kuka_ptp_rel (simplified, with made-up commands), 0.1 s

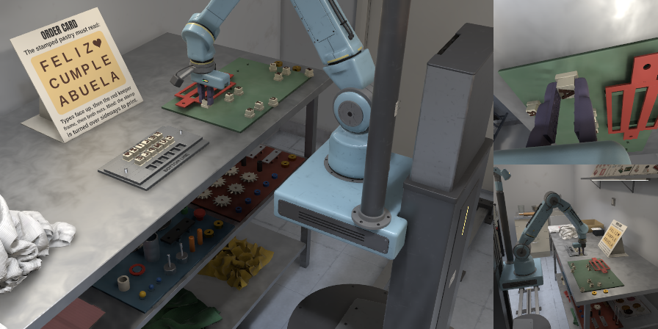R joints 4 29 11 114 -20 43 92, 514 35 925, 1 0 -100, 100 1 1, 17. Torso joints 502. Base. Camera -457 1304 1739, 46 -70 -55, -84 -54 -1

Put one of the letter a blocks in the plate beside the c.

PTP_REL {A1 -3.21, A2 0.02, A3 -0.23, A4 0.01, A5 0.16, A6 -0.06, A7 2.91}
GRIP(10.0)
